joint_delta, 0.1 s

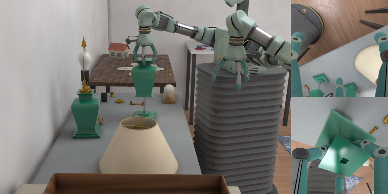R joints 106 11 -86 73 -125 131 -53, 536 -34 1030, -2 -5 -100, -36 -93 5, 50, tips 0 -24 145, 33 18 146, -33 18 146. L joints 122 86 -87 123 -140 162 47, 289 438 1037, 0 0 -100, 22 97 0, 142, tips 0 82 147, 71 -41 147, -71 -41 147. Torso joints 278. Base. Camera 1015 1737 1421, -25 -92 -30, -97 26 1

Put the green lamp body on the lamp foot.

R471508503526491478528485t500511496i453487473m547487473 L500501500501500500500500
